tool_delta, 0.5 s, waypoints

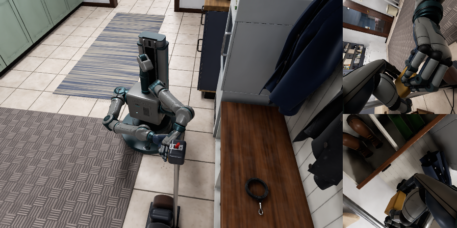R -4 983 668, 29 -18 -94, 96 1 29, 44, tips 15 14 123, 21 73 123, 4 73 124, -12 63 120, -27 64 108. L 4 960 636, 20 82 -54, 94 -1 33, 66, tips 15 -7 122, 21 -87 123, 4 -88 123, -12 -89 120, -28 -90 104. Camera 1521, 0 72 70, 100 0 0

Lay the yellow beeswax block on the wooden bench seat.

R500500500500500500485t500523493i500481497m500488497r500500500 L500500501500500500487t500495500i500508500m500510500r500509500l500504502
